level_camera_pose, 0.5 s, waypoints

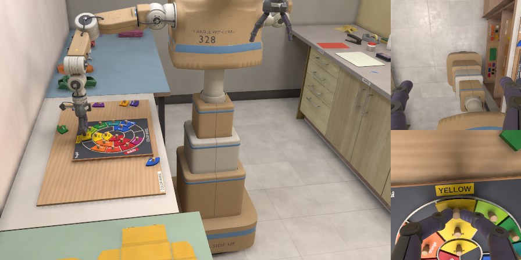R -458 839 1454, 1 100 1, -7 -1 100, 6, tips 0 -11 145, 0 12 146. L 292 389 1401, 0 100 0, -98 0 -18, 126, tips 0 75 146, 0 -74 147. Base. Camera 897, 1 49 87, 100 -3 0
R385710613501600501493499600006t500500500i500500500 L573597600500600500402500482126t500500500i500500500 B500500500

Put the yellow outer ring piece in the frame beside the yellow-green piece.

R386712613502600502493499600000t500514494i500479490
